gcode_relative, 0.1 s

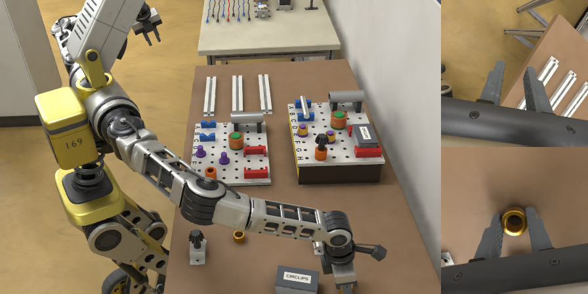R 377 -692 22, 18 -11 -98, -50 -86 0, 30. L 378 456 224, 28 20 -94, 95 -16 25, 26. Base. Camera -155 -1159 976, 35 71 -61, 88 -48 -6

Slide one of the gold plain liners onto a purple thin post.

T1 G91 G1 X-0.3 Y15.8 Z13.2 A0.0 B0.0 C0.0 S0.4
